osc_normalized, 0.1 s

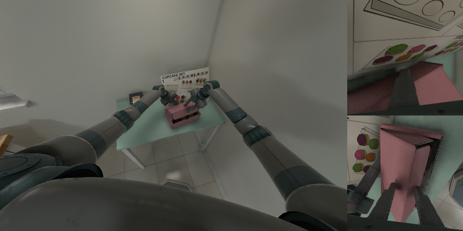R 674 27 160, 5 45 -89, -77 -54 -32, 43. L 777 107 64, 32 -49 -81, 44 -68 59, 0. Base. Head 11 54. Camera 128 15 825, 57 12 -82, 20 -98 0

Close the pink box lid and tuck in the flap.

[-0.009, -0.008, -0.020, 0.019, -0.039, 0.003, 0.33, 0.000, 0.000, 0.000, 0.000, 0.000, 0.000, 1.00, 0.000, 0.000, 0.000, 0.000, 0.000]
